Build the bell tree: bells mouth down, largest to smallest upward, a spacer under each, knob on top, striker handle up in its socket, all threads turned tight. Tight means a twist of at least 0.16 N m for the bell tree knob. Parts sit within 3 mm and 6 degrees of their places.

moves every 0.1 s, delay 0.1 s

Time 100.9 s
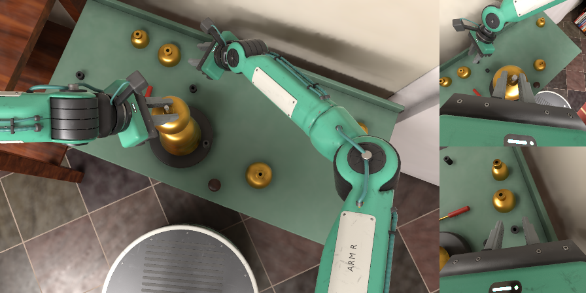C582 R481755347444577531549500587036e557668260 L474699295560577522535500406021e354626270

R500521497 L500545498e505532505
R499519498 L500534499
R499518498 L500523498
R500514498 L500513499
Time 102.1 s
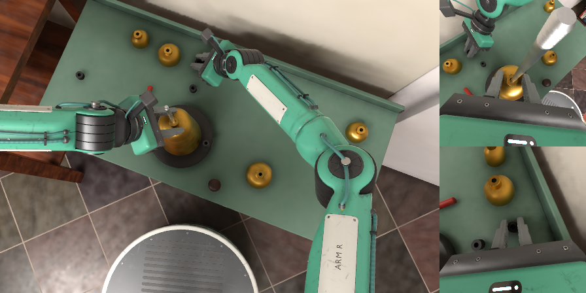C582 R481767346444577532549500587018e552678258 L474722295560577523535500406036e357642272

R500488498 L490496495
R500476497 L480494492
R499461494500498500500e516470506 L467497490500499500500
R497451488500496500500e520461507 L458503491500497500500
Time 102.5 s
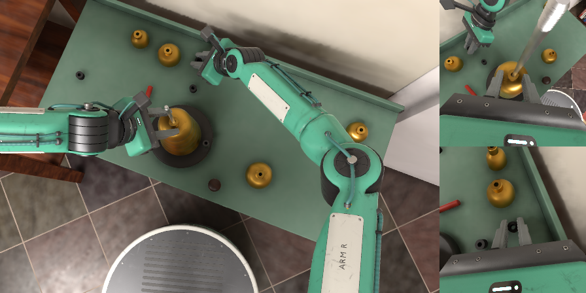C582 R481763346444577532549500587018e555675259 L470721293560577523535500406036e352641269

R496445482500493500500e523459504 L454517498500495500500
R495446476500491500500e524464500 L455529505500493500500
R495446474500490500500e523465498 L456535509500492500500
R494446473499489500500e521467496 L455536510500492500500
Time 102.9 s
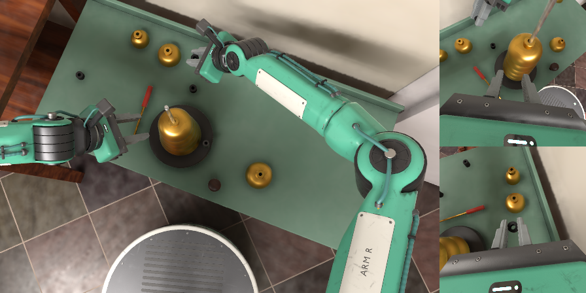C582 R479742339442577527542499591018e565657261 L452727293559576527541500409036e338644260

R494445472499489501500e519469495 L455536510500492500500
R494445472499489501500e515471495 L456535509500492500500
R494445473500489500500e514474494 L457534509500492501500
R494446473500489500500e512475494 L459533508501493501500
